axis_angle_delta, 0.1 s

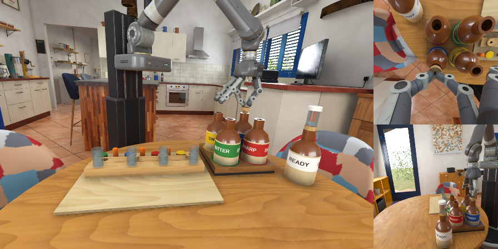R 667 82 252, 4 4 -100, -70 -71 -6, 3, tips 0 -17 176, 30 122 159, 0 9 178, -30 124 157. Camera 936 -707 348, -58 77 -26, 79 61 5

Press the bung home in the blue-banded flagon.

position: 0.0 0.0 -0.2; gripper: 0.0; thumb: 0.0 0.5 0.0; index: 0.0 0.2 -0.2; middle: 0.0 -0.2 0.0; ring: 0.0 0.0 0.0
